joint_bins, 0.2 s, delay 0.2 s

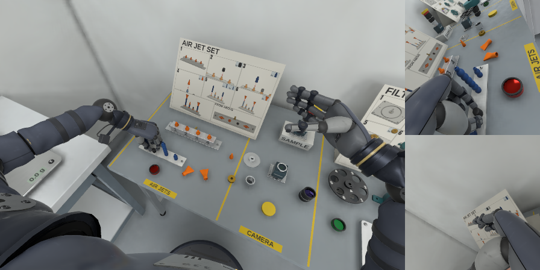R joints 4 18 4 140 -116 61 -109, 429 -86 1225, 8 100 -3, 100 -8 -6, 96, tips 15 -12 123, 21 106 124, 4 106 125, -13 107 122, -28 104 102. L joints 23 63 -43 91 107 -59 -70, 437 307 884, -6 -11 -99, -29 95 -8, 4, tips 15 -33 125, 15 -60 126, 6 -43 74, -10 -40 66, -22 -39 60. Torso joints 799. Base. Head 16 54. Camera 120 20 1501, 56 16 -81, 27 -96 0

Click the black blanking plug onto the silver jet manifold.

128 128 128 128 128 128 128 255 128 128 128 128 128 128 128 128 128 128 128 128 128 128 128 128 128 128 129 128 128 128 0 129 124 127 128 131 127 128 128 127 128 128 127 128 128 127 128 128 128 128 128 128
